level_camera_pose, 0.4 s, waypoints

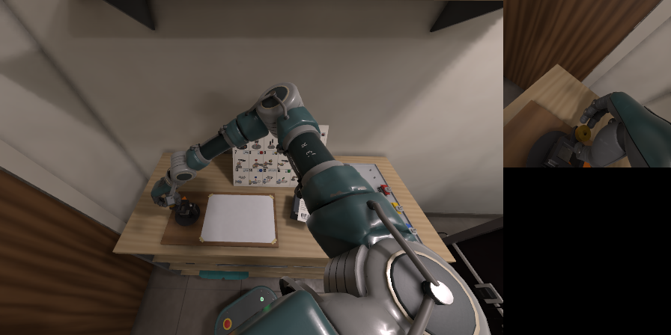R -305 576 307, 1 100 0, -100 1 0, 30, tips 15 25 124, 24 69 125, 6 69 125, -10 40 66, -22 39 60. Base. Head -29 50. Camera 704, 0 77 64, 100 0 0
R424644327501600500400501500030t500500500i500500500m500500500r500500500l500500500 B500500500 E500500

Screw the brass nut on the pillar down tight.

R423644327500600500408500460030m499501500l501500499 B500499500
